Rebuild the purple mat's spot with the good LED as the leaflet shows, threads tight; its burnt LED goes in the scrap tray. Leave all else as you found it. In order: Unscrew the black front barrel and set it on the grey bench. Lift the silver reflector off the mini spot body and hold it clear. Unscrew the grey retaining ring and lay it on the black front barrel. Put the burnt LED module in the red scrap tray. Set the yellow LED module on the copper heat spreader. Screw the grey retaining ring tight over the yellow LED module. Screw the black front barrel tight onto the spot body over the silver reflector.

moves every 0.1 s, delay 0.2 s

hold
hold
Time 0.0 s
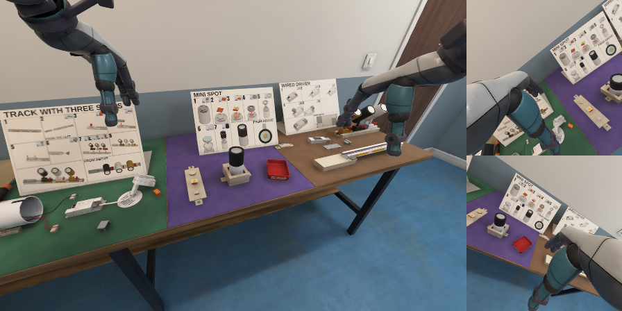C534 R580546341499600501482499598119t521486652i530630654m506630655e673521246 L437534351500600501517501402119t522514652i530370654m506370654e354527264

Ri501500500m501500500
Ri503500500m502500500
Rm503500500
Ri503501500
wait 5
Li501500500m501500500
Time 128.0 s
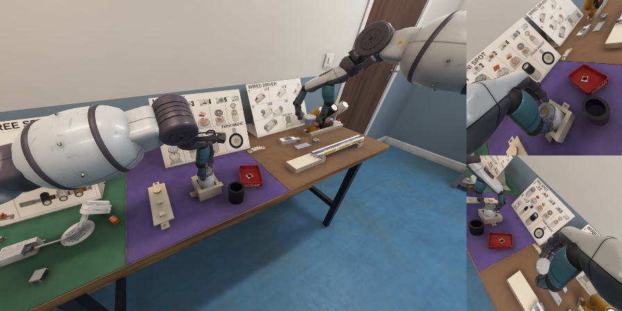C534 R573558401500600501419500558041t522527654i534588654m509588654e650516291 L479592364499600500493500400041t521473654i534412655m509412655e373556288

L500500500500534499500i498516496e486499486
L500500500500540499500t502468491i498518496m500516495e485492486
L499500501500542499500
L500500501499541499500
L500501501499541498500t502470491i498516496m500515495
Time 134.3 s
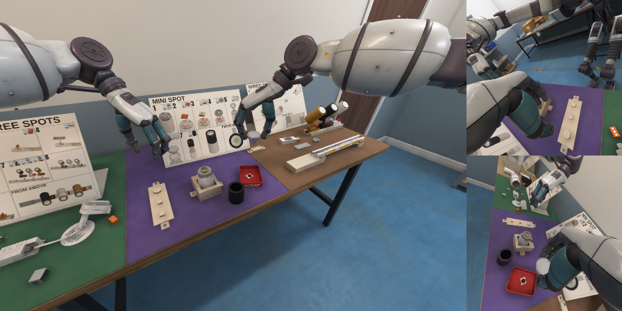C534 R517566380501600501401501513041t522527654i534588654m509588654e632513309 L437568357499600499402499522055t522480653i533405655m509405655e364511273

R450508480500487500500 L459489492500456499500e468506442
R451508481500487500500 L459489492501456500500e472511445
R450507481500487501500 L458490492501456500500e476515449
R455511483500489501500 L462490493501459500500e481517457
R464515486500491500500 L467492494501464500500e486516466
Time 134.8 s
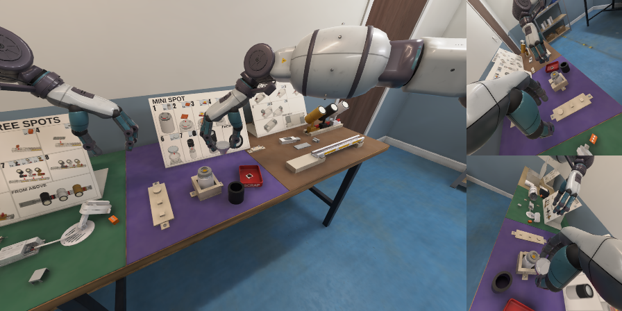C534 R491571370500600501400500490041t522527654i534588654m509588654e616512320 L416562354500600499416499446055t522480653i533405655m509405655e346515244

R478518492500494500500 L474493496501471501500e491513477
R491517497 L481494497501478501500e494508483
R499512500 L489497498501487501500
R500506500
R500503500 L499500500500499500500
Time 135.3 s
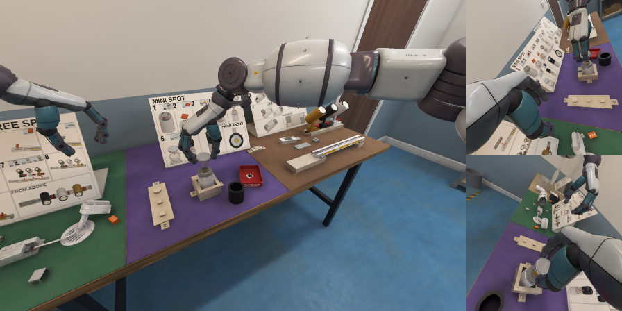C534 R478578365500600501402501479041t522527654i534588654m509588654e604515326 L402558351501600500455500411054t522480653i533405655m509405655e339522228

R500502500
hold
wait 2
R500500500
R499502501
R499505501
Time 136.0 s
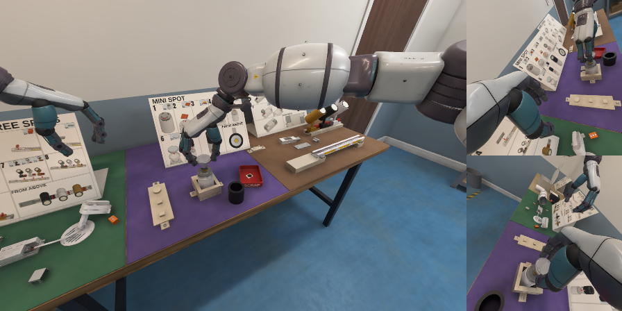C534 R477580365500600501402500479041t522527654i534588654m509588654e604516327 L401558351500600500457500410054t522480653i533405655m509405655e339522227

R500506501
R500505501
R500505501
R500505500
R500504500
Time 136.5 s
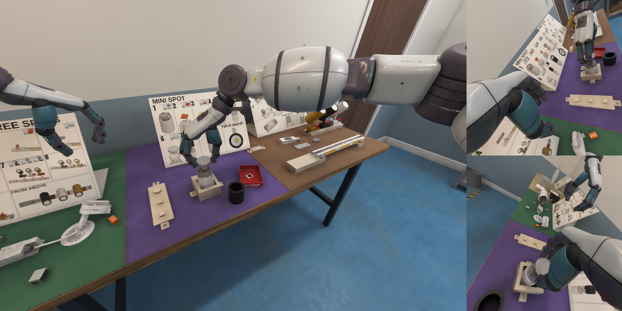C534 R477582365500600501402500479041t522527654i534588654m509588654e603517327 L401558351500600500457500410054t522480653i533405655m509405655e339522227

R500503500
R500503500
hold
R500502500
hold
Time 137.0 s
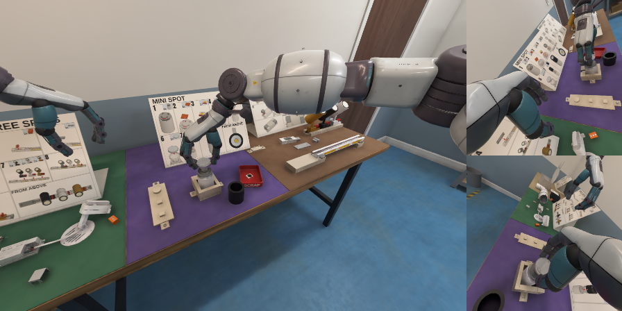C534 R477584365500600501402500479041t522527654i534588654m509588654e603518327 L401558351500600500457500410054t522480653i533405655m509405655e339522227

R500502500
R500502500
R500502500
R500500500
hold
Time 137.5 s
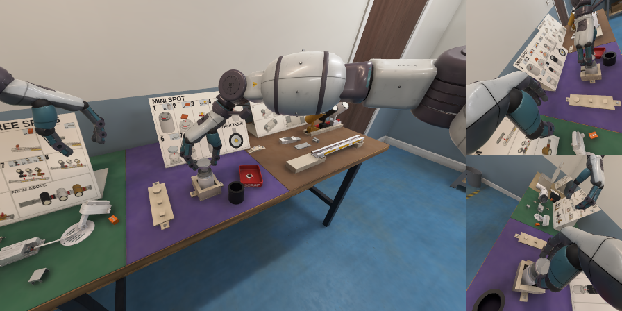C534 R477585365500600501402500479041t522527654i534588654m509588654e603518327 L401558351500600500457500410054t522480653i533405655m509405655e339522227

hold
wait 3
Rt500506499i499497500m500498500
R500500500499500500500t500501500i500499500m500499500
Rt500499500i500501500m500501500
R500500501
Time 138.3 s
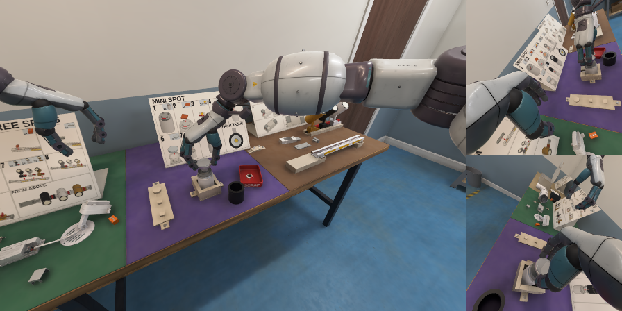C534 R477584365500600501402500479041t522527654i534589655m509589655e603518327 L401558351500600500457500410054t522480653i533405655m509405655e339522227

R500497501t500499500i500501500m500501500
R500494500i500501500m500501500
R500489500t500496500i500505500m500505500
R501485499500498500500t500492500i500508500m500508500
R506484497500489500500t500490500i500510500m500510500
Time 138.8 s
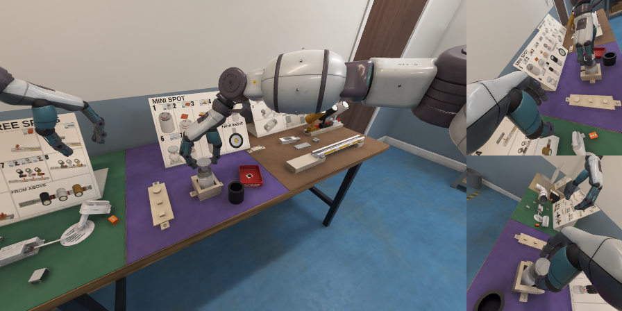C534 R477583365500600500402500479045t522525654i534590655m509590655e603518327 L401558351500600500457500410054t522480653i533405655m509405655e339522227

R513487495500478500500t500491499i500509500m500509500
R519492493499468500500
R522496492499462500500
R523499491499459500500t500499500
R523501490499459499500e482507508
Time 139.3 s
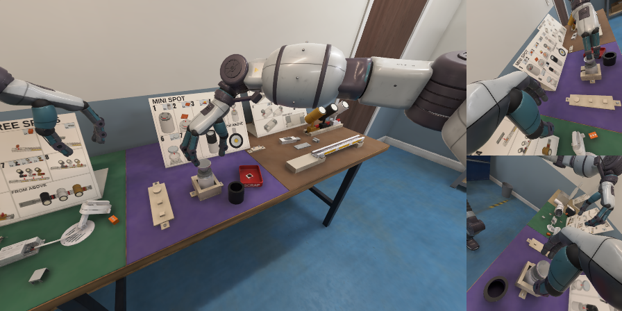C534 R484576362499600501419500441069t522513653i534603655m509603655e602522329 L401558351500600500457500410054t522480653i533405655m509405655e339522227

R523504490499459499500e482503507
R524508491499459499500
R523519491499459498500
R522528492500462498500
R518533492500469498500
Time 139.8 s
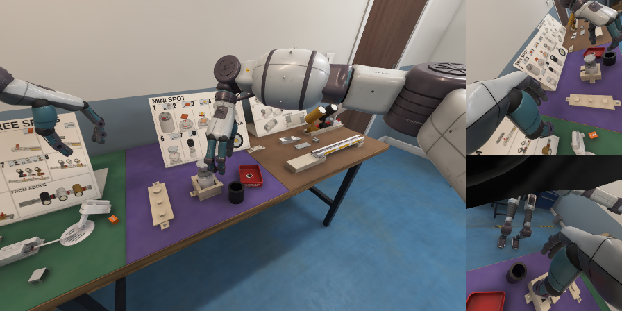C534 R497580358498600500479500402070t521513653i534603655m509603655e595526332 L401558351500600500457500410054t522480653i533405655m509405655e339522227

R514531494500476498500
R509525495500483499500e495505502
R506518497500489499500e496498501
R503509499500494499500e496490500
R502505499e497491500
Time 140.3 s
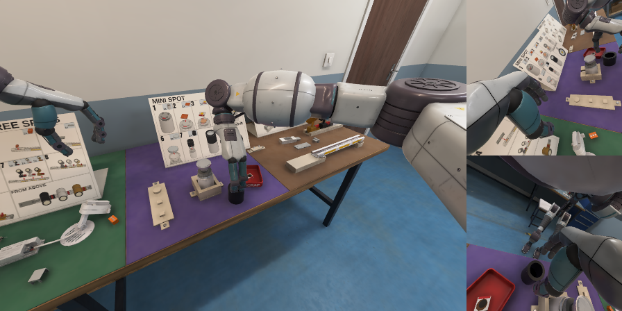C534 R503593355499600500517500401070t521513653i534603655m509603655e593532333 L401558351500600500457500410054t522480653i533405655m509405655e339522227

R500501500e498494500
Re499498500
hold
hold
hold
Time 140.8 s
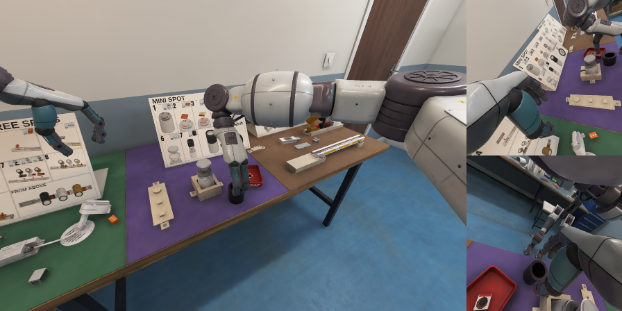C534 R504595355500600500521500402070t521513653i534603655m509603655e592529333 L401558351500600500457500410054t522480653i533405655m509405655e339523227

hold
R501507500t500502500i500498500m500498500
R501514501t500506500i500495500m500495500
R501520501
R500520500t500501500i500499500m500499500
R500518500t500504500i499498500m500498500
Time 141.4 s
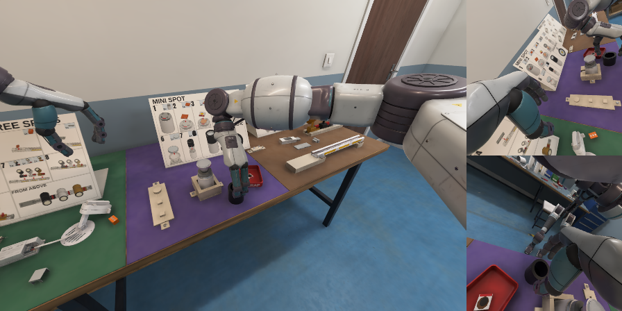C534 R504599355500600500521500402064t522516653i534600655m509600655e592530334 L401558351500600500457500410054t522480653i533405655m509405655e339522227

R500512500t499500500i500498500
R500507500t500501500i500499500
Rt500505499i500496499m500496499
Rt500501500i500499500m500499500
Rm500501500
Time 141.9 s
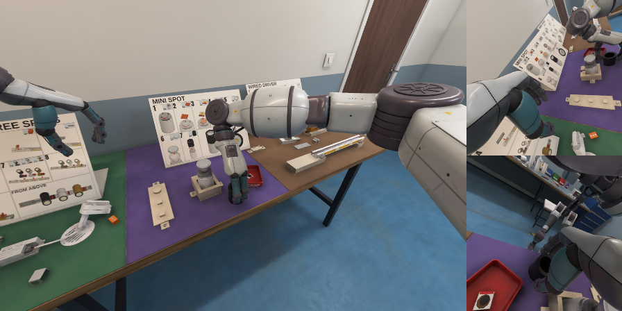C534 R504606355500600500521500402058t521518653i534597655m509597655e591534334 L401558351500600500457500410054t522480653i533405655m509405655e339522227

Rt500500501i500499500m500499500
Rt500504500i500495500m500495500
Rt500505500m500495500
Rt500505500i500495500m500495500
Ri500499500m500499500
Rt501512498i499496499m500496499
Rt501519497i499493499m500493498
Rt501520496i499492498m500492497
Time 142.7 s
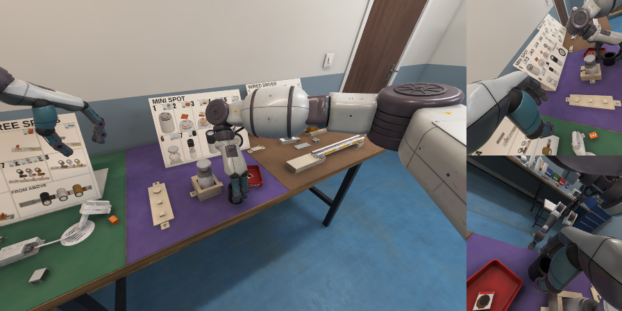C534 R504606355500600500521500402051t521522654i534593655m509593655e591534334 L401558351500600500457500410054t522480653i533405655m509405655e339522227

R500499500t501520496i499489498m499490497
R500497500
R500493500
R500487500m500490498
R500480500500498500500
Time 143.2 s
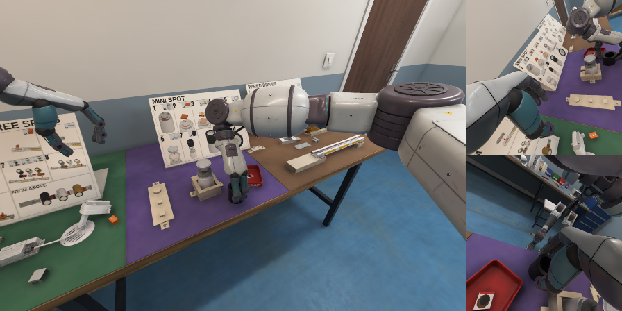C534 R504605355500600500521500402049t522524653i534593654m508593654e591534334 L401558351500600500457500410054t522480653i533405655m509405655e339522227

R497474501500494500500
R493468502500489500500e484471501
R490461503500485500500e475452499
R488454504500482500500e470440495
R487451504500481500500e468441492
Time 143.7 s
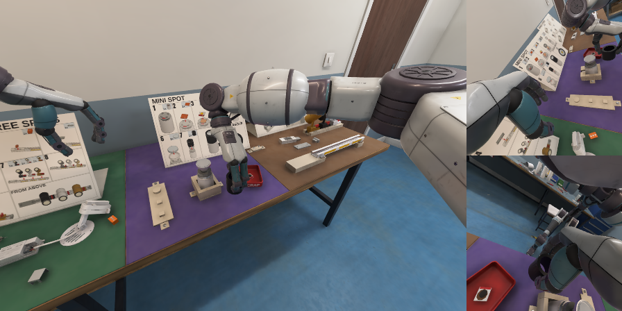C534 R502592355500600500531500405049t522524653i534593654m509593654e589527334 L401558351500600500457500410054t522480653i533405655m509405655e339522227

R487454504500479499500e468446489
R483461506500472499500e465459491
R478470507500465500500e460464491
R475482508500460500500e461473492
R474491508501459500500e464472489
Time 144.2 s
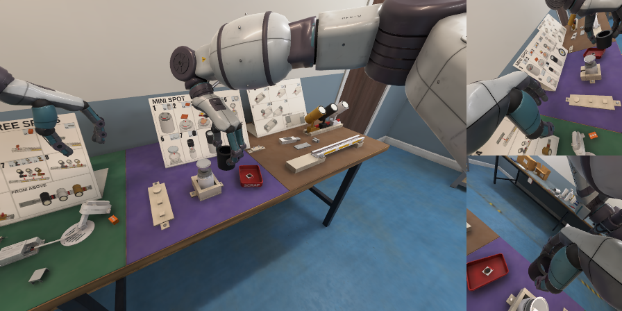C534 R495570358500600499568500427049t522524653i534593654m509593654e573500330 L401558351500600500457500410054t522480653i533405655m509405655e339522228

R475499508501459499500e469480491
R476500509501459500500e478487494
R478503508501463500500e487496498
R482505507501469500500e493498499
R487508505501478501500
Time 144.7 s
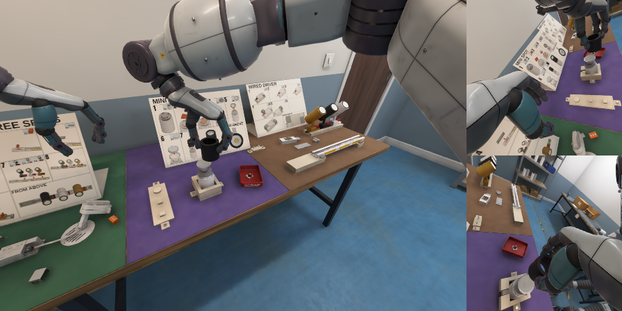C534 R482566363500600499600500490049t522524653i534593654m509593654e556488326 L401558351500600500457500410054t522480653i533405655m509405655e339522227

R491509503501486501500
R495507501501493501500
R498504501501496501500
hold
R500501500
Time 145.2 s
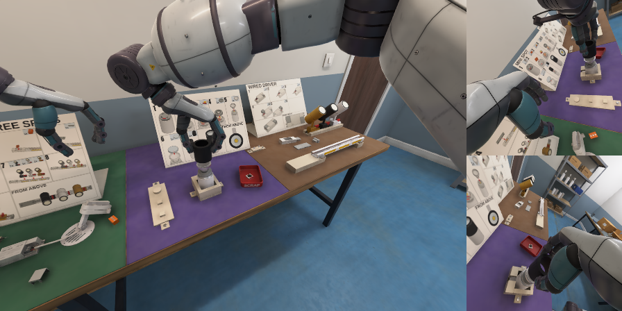C534 R477570364500600500598500520049t522524653i534593654m509593654e554489326 L401558351500600500457500410054t522480653i533405655m509405655e339522227

Rt500519496
hold
hold
hold
hold
R500501500
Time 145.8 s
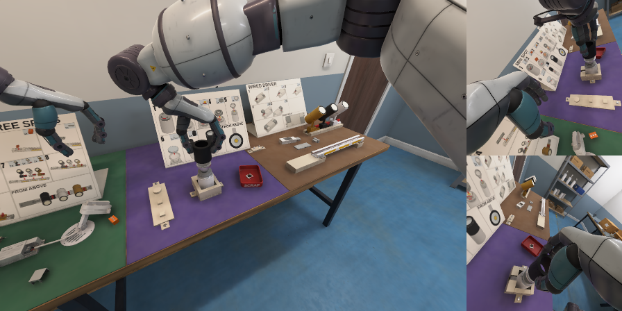C534 R477570364500600500598500521049t521524653i534593654m509593654e554489326 L401558351500600500457500410054t522480653i533405655m509405655e339522227

R500503501
R500505501
R499506501
R499506500
R500506500
R500506500
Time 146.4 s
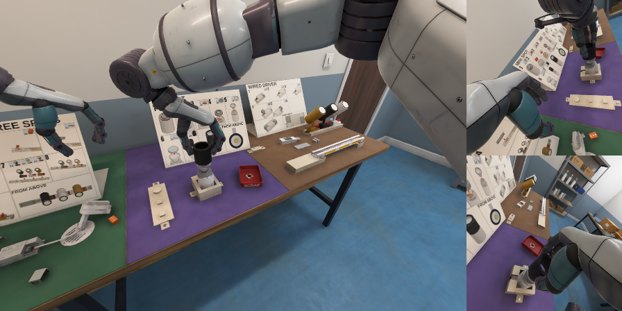C534 R477572365500600500598500521049t521523653i534593654m509593654e554490327 L401558351500600500457500410054t522480653i533405655m509405655e339522227

R500506500
R500506500
R500506500
R500505500
R500505500
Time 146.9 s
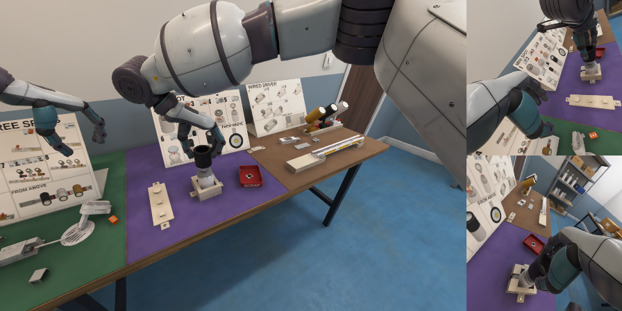C534 R477575365500600500598500521049t521523653i534593654m509593654e554491328 L401558351500600500457500410054t522480653i533405655m509405655e339522227

R500505500
R500506500
R500506500
R500506500
R500506500
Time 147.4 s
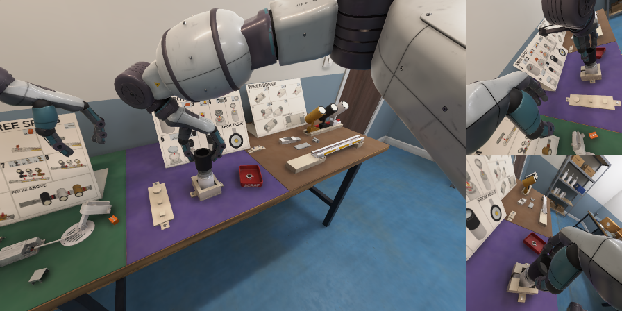C534 R477579365500600500598500521049t521523653i534593654m509593654e553493328 L401558351500600500457500410054t522480653i533405655m509405655e339522227

R500506500
R500506500
R500506500
R500506500
R500505500e496498499
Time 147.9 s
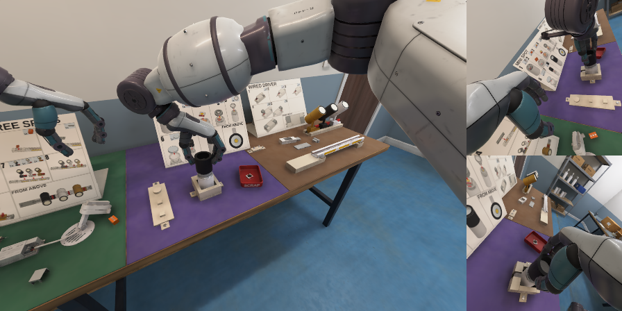C534 R477582365500600500598500521049t521523653i534593654m509593654e553495329 L401558351500600500457500410054t522480653i533405655m509405655e339522227

R500505499e496498499
R500505499e499503501
R500505500e501505502
R501504501e499502501
R500503500
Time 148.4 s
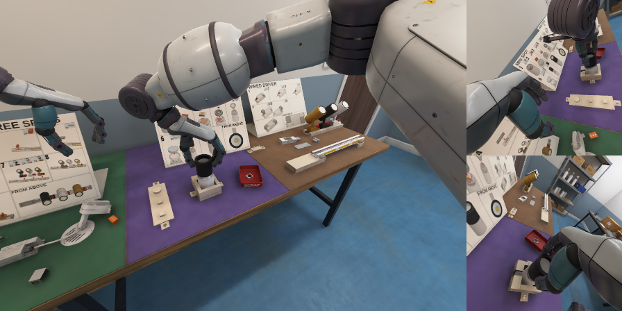C534 R477584365500600500598500521049t521523653i534593654m509593654e552495329 L401558351500600500457500410054t522480653i533405655m509405655e339522227

hold
R500502500
R500501500
R500502500
hold
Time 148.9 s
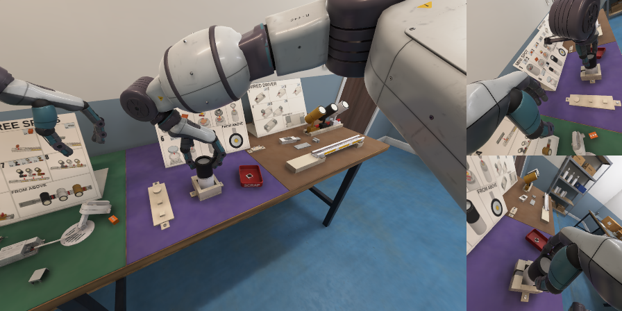C534 R477586365500600500598500521049t521523653i534593654m509593654e552496330 L401558351500600500457500410054t522480653i533405655m509405655e339522227

R500500500
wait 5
R500500500500501500500
R500500500500506500500
R500500500500512500500
R500500501500521500500
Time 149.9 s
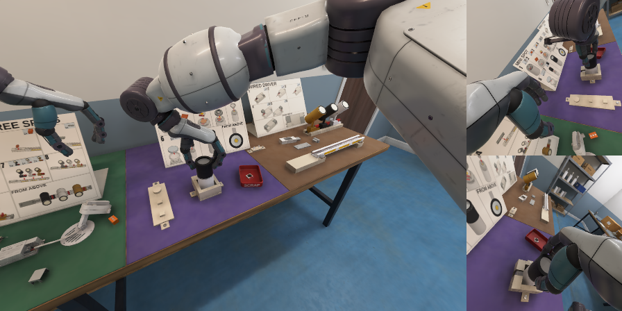C534 R477586365500600500598500520049t521523653i534593654m509593654e552496330 L401558351500600500457500410054t522480653i533405655m509405655e339522227

R499500501500530500500
R499500501500541500500e489513504
R499500501500550500500
R500500501500554500500
R500500501499555500500e508513505
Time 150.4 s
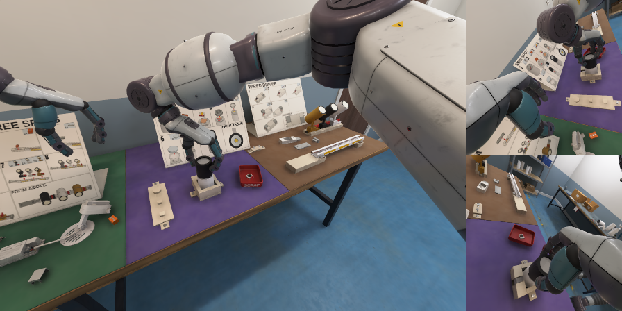C534 R477586365500600501595500467049t521523653i534593654m509593654e548500331 L401558351500600500457500410054t522480653i533405655m509405655e339522227

R500500501499555501500
R500500501500555501500
R501500501500555501500e536502502
R501500501500555501500
R501500501500555501500
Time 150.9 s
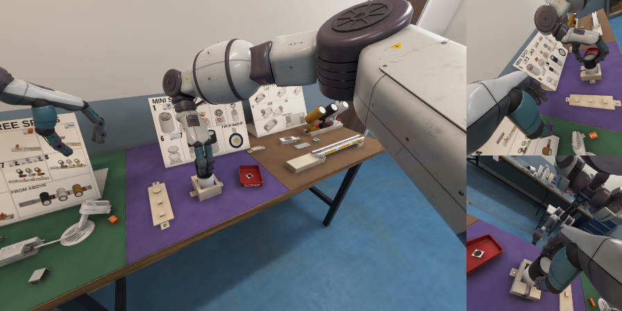C534 R477586365501600500515500401049t521523653i534593654m509593654e557506333 L401558351500600500457500410054t522480653i533405655m509405655e339522227

R501501500500555501500e554489491
R501501500500555501500t502519497m500490497e558490488
R501501500501555501500e559490485
R501501500501555501500
R501501499501555502500
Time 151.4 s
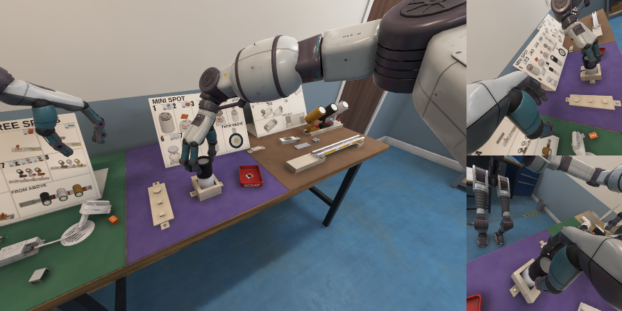C534 R477586365502600500433501426049t521523653i534593654m509592654e577503331 L401558351501600500457500410054t522480653i533405655m509405655e339522227

R501501499501553502500
R501501499501547501500
R501501499501532501500
R501501499502516501500
R501501500501506500500
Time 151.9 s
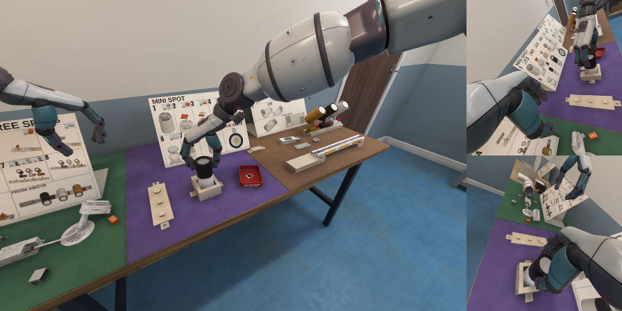C534 R477586365500600499400500507049t521522653i534592654m509592654e591484319 L401558351500600500457500410054t522480653i533405655m509405655e339522227

hold
hold
hold
R501501500501499500500t501516497i499493499m500493498e505505502
R501501500501498500500t500505500i500498500m500498500e507509504
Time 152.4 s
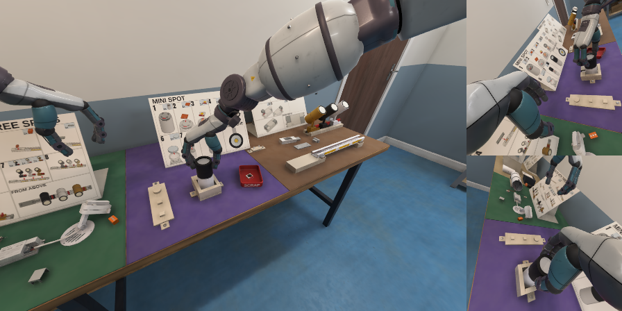C534 R477586365500600500401500516049t521523653i534592654m509592654e589477315 L401558351500600500457500410054t522480653i533405655m509405655e339522227

R500501500500497500500t500499500i500501500m500501500e507511505
R500501500499496500500e508514506
R500502500500487500500t500499500i500501500m500501500e516534514
R500501500500475500500i500501500m500501500e520555522
R501501501500462500500t500498500i500502500m500503500
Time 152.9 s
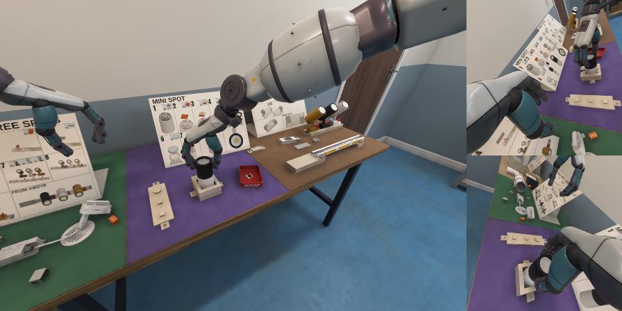C534 R477586365500600500400500510052t521521653i534594654m509593654e592482317 L401558351500600500457500410054t522480653i533405655m509405655e339522227

R500500502499451500500t500498500
R498499501499445500500i500501500
R498499500499443500500
R498499500499442500500
R498500500499442499500m500499500e440514515
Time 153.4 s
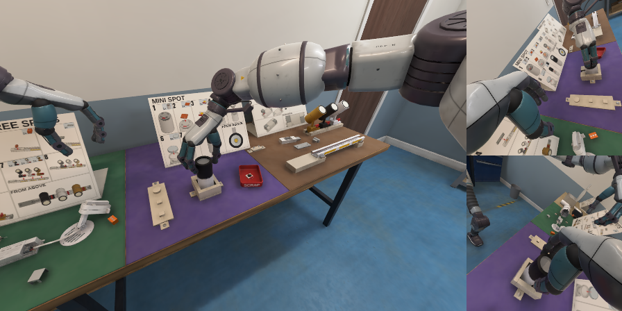C534 R477586365499600501429500429057t521518654i534596654m509596654e587511331 L401558351500600500457500410054t522480653i533405655m509405655e339522227

R498500500499442498500
R498499500499442498500
R498500499500443498500e450499502
R498499500501443498500
R498499499501442498500e464488497
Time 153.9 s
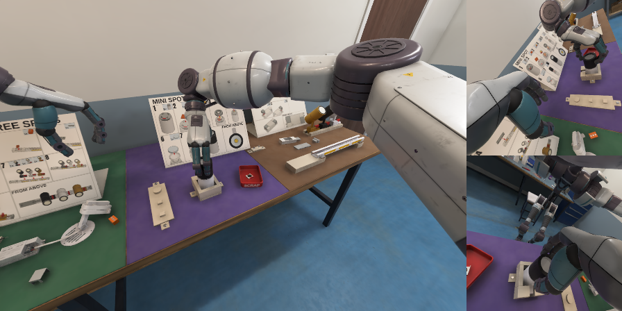C534 R477586365498600499515500401057t521518654i534596654m509596654e565517336 L401558351500600500457500410054t522480653i533405655m509405655e339522227

R498499499501442499500e468465490
R499499499501443499500e476455486
R500498499501443499500
R501499499501442499500e506476492
R501500500501442499500
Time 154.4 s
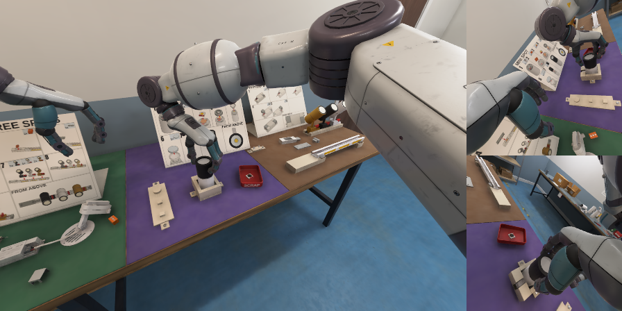C534 R477586365499600499592501461057t521518654i534596654m509596654e549506333 L401558351500600500457500410054t522480653i533405655m509405655e339522228

R501499500501442500500e523477492
R500499498501443500500t500501500m500501500
R500498498501443500500i500501500e544493496
R500500498500442501500
R501501500500442501500
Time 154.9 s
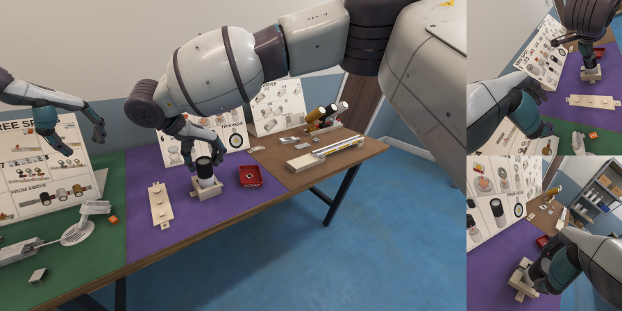C534 R477586365501600500581500559057t521518654i534596654m509596654e558496330 L401558351501600500457500410054t522480653i533405655m509405655e339522227

R501500500500443502500e562503491
R501500499500443502500
R501499498500444502500e561513488
R501500499499449502500
R501500500499455502500
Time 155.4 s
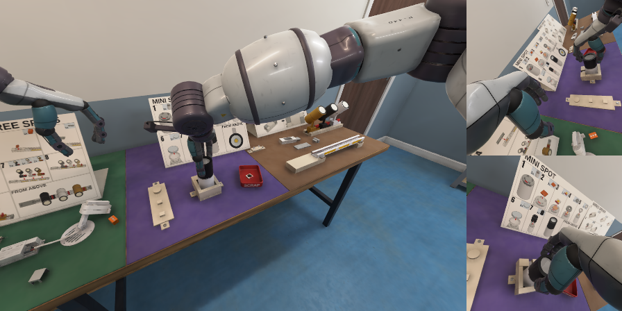C534 R477586365501600500492500600057t521519654i534597654m509597654e586498327 L401558351501600500457500410054t522480653i533405655m509405655e339522227

R500500501499461502500e533514492
R500499500500475502500
R500499500500490502500
hold
hold
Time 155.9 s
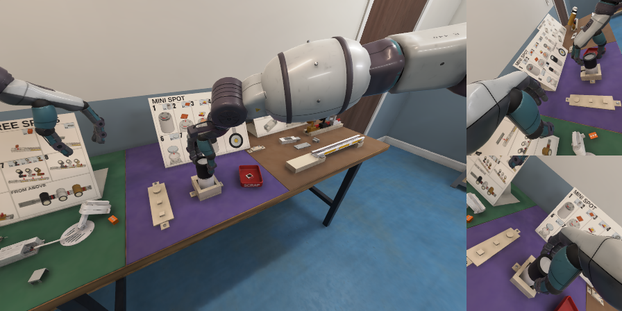C534 R477586365501600501434500575057t521519654i534597654m509597654e605504322 L401558351500600500457500410054t522480653i533405655m509405655e339522227

Rt500502499i500499500m500499500
R500500500500502500500t500506499i500495500m500496500
Rt500505500
R499500500500502500500t500499500i500496500m500496500
R500500500500503500500t500499500i499500500m500501500
